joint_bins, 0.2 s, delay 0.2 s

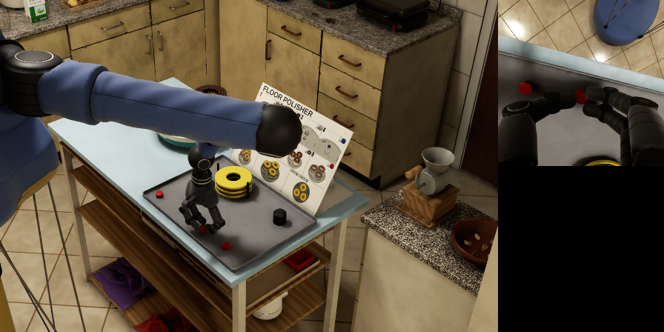R joints 81 76 -119 127 -59 -24 54, 430 -448 30, 0 1 -100, 15 99 1, 11, tips 0 -19 159, 15 16 160, -15 14 161. Torso joints 898. Base. Camera -885 -1337 1393, 71 40 -58, 49 -87 1

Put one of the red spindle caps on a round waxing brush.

136 114 129 126 120 136 127 0 128 128 128 128 128 128 128 128 128 128 128 128 128
